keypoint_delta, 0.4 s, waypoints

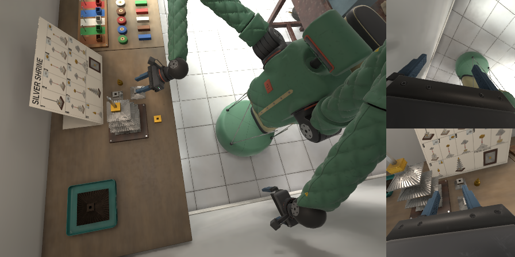R -191 728 435, -87 46 -14, -16 0 99, 54. L 393 750 -81, 0 100 0, -38 0 93, 110. Base. Camera 880, 8 95 30, 100 -9 0

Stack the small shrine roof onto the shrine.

R473578541499501501499500501 L500500500 B500500500
